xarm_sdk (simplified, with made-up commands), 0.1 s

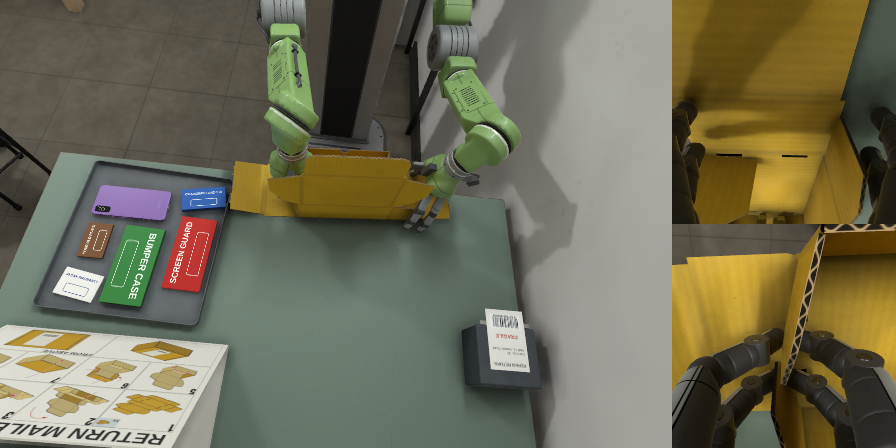R 537 -116 17, 1 0 -100, -7 100 0, 0, tips 19 -5 146, 18 8 146, -18 7 146, -18 -8 146. L 532 165 26, 3 -34 -94, 100 8 0, 126, tips 18 74 146, 18 -74 147, -18 -74 147, -18 74 146. Base. Camera 976 -61 808, -41 6 -91, -7 99 10
right.set_servo_cartesian([536.9, -116.0, 17.1, 179.9, 0.3, -176.1])
right.set_gripper_position(0)
right.move_thumb(18.6, -5.2, 146.0)
right.move_index(18.4, 8.5, 146.0)
right.move_middle(-18.4, 6.7, 145.7)
right.move_ring(-18.4, -7.6, 146.2)
left.set_servo_cartesian([531.8, 164.7, 26.4, -180.0, 20.2, 94.6])
left.set_gripper_position(850)
left.move_thumb(18.1, 73.8, 146.5)
left.move_index(18.4, -74.3, 146.7)
left.move_middle(-18.4, -74.2, 146.6)
left.move_ring(-18.4, 73.5, 146.5)
base.move(0.0, 0.0, 0.0)

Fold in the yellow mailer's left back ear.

right.set_servo_cartesian([535.0, -116.6, 6.7, 180.0, 0.0, -176.2])
right.move_thumb(18.6, 4.4, 141.7)
right.move_index(18.4, -7.7, 139.2)
right.move_middle(-18.4, -6.9, 139.6)
right.move_ring(-18.4, 6.7, 139.8)
left.set_servo_cartesian([497.3, 159.3, 25.0, -180.0, 19.9, 94.7])
left.move_thumb(18.2, 73.7, 146.5)
left.move_index(18.4, -74.3, 146.8)
left.move_middle(-18.4, -73.9, 146.6)
left.move_ring(-18.4, 74.1, 146.1)
base.move(0.1, 0.0, 0.0)
